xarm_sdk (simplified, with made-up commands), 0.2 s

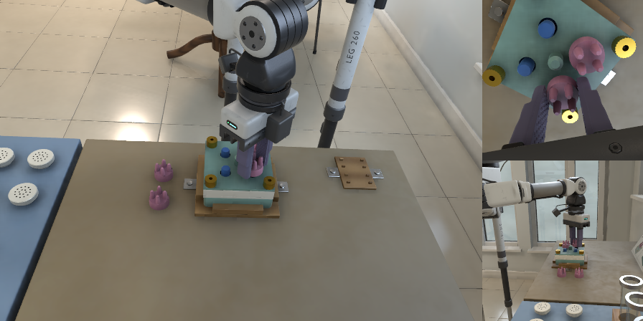R 657 62 77, 0 1 -100, -92 40 0, 30. Base. Camera 1074 155 489, -70 -19 -69, -33 94 8
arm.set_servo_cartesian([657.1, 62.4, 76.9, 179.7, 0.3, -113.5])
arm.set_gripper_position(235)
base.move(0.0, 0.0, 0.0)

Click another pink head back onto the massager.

arm.set_servo_cartesian([657.1, 62.4, 63.9, 179.7, 0.4, -113.5])
arm.set_gripper_position(0)
